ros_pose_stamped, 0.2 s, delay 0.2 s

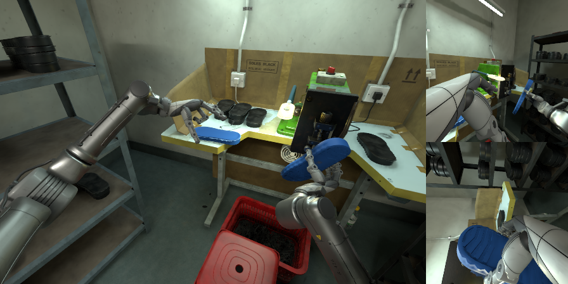R 657 -363 890, 88 -20 44, 1 -90 -44, 84, tips 10 0 134, 25 100 135, 7 101 135, -11 104 131. L 715 9 973, -33 -66 -67, -64 68 -36, 104, tips 9 10 133, 25 -111 135, 7 -113 136, -11 -43 71. Base. Head 0 32. Camera 145 -1 1279, 84 0 -54, 0 -100 0
right_pose: {position: {x: 0.6570, y: -0.3628, z: 0.8902}, orientation: {x: -0.497, y: 0.189, z: -0.839, w: 0.120}}
right_gripper: {position: 0.0842}
right_thumb: {thumb_x: 0.0104, thumb_y: 0.0001, thumb_z: 0.1335}
right_index: {index_x: 0.0253, index_y: 0.1000, index_z: 0.1350}
right_middle: {middle_x: 0.0065, middle_y: 0.1010, middle_z: 0.1351}
right_ring: {ring_x: -0.0108, ring_y: 0.1039, ring_z: 0.1314}
left_pose: {position: {x: 0.7155, y: 0.0086, z: 0.9727}, orientation: {x: 0.270, y: -0.873, z: 0.293, w: 0.280}}
left_gripper: {position: 0.1037}
left_thumb: {thumb_x: 0.0088, thumb_y: 0.0101, thumb_z: 0.1328}
left_index: {index_x: 0.0252, index_y: -0.1110, index_z: 0.1353}
left_middle: {middle_x: 0.0067, middle_y: -0.1128, middle_z: 0.1358}
left_ring: {ring_x: -0.0108, ring_y: -0.0433, ring_z: 0.0714}
base: {forward: 0.0000, left: 0.0000, turn_left: 0.000}
head: {pan: -0.001, tilt: 0.562}

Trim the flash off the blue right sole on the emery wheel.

right_pose: {position: {x: 0.6573, y: -0.2524, z: 0.9266}, orientation: {x: -0.516, y: -0.001, z: -0.845, w: 0.140}}
right_gripper: {position: 0.0691}
right_thumb: {thumb_x: 0.0104, thumb_y: 0.0332, thumb_z: 0.1315}
right_index: {index_x: 0.0237, index_y: 0.0777, index_z: 0.1342}
right_middle: {middle_x: 0.0065, middle_y: 0.0871, middle_z: 0.1341}
right_ring: {ring_x: -0.0108, ring_y: 0.0988, ring_z: 0.1319}
left_pose: {position: {x: 0.7201, y: 0.0013, z: 0.9744}, orientation: {x: 0.277, y: -0.875, z: 0.283, w: 0.280}}
left_thumb: {thumb_x: 0.0087, thumb_y: 0.0097, thumb_z: 0.1330}
left_index: {index_x: 0.0252, index_y: -0.1123, index_z: 0.1349}
left_middle: {middle_x: 0.0066, middle_y: -0.1135, middle_z: 0.1353}
left_ring: {ring_x: -0.0108, ring_y: -0.0433, ring_z: 0.0709}
